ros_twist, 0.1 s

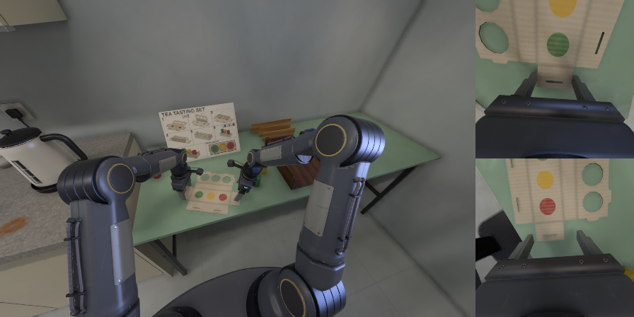R 470 -153 57, 14 31 -94, 91 -40 0, 88. L 561 85 25, 1 3 -100, -92 40 1, 72. Camera 53 -24 671, 70 -21 -69, -29 -96 0

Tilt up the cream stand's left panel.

right_twist: {linear: {x: 0.001, y: 0.004, z: 0.000}, angular: {x: 0.00, y: 0.00, z: 0.00}}
right_gripper: {position: 0.088}
left_twist: {linear: {x: 0.000, y: 0.000, z: 0.000}, angular: {x: 0.00, y: 0.00, z: 0.00}}
left_gripper: {position: 0.088}
